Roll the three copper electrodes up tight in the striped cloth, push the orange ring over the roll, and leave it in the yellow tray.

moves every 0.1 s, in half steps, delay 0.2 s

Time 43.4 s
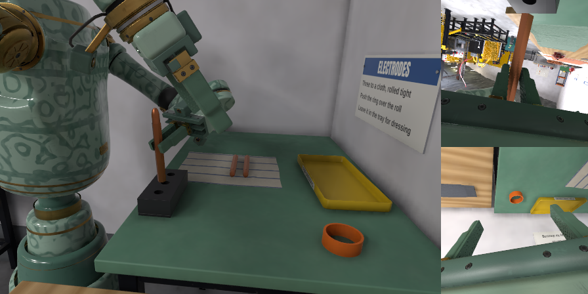C517 R496520345555582518468500595110e403497307 L470543395447541426582502442018e463533498

L544526572548488482500
L539532571551488481500
L540534574552486479500
L539534576552486479500
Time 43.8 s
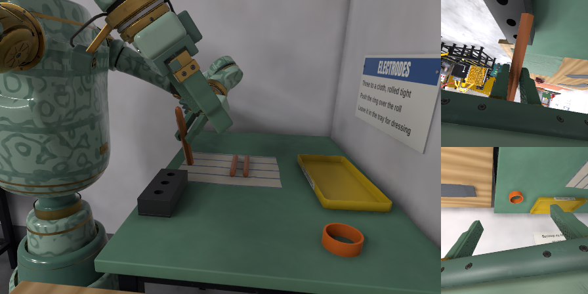C517 R496520345555582518468500595110e403497307 L481547411460570441587509452018e469521507

L541534577552486479500
L541532577552486479500
L538530578552486479500
L538528578552486479500
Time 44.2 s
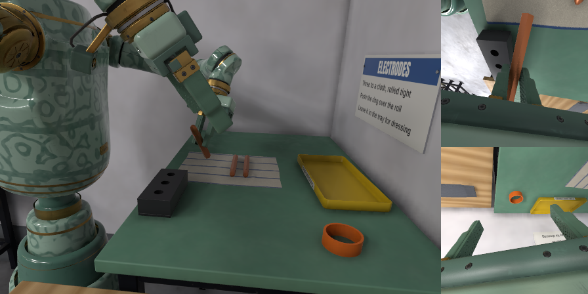C517 R496520345555582518468500595110e403497307 L489555428478593470593511466018e472509510

L538526578552486479500
L538526578552486479500
L538524578552486479500
L535520571549488480500
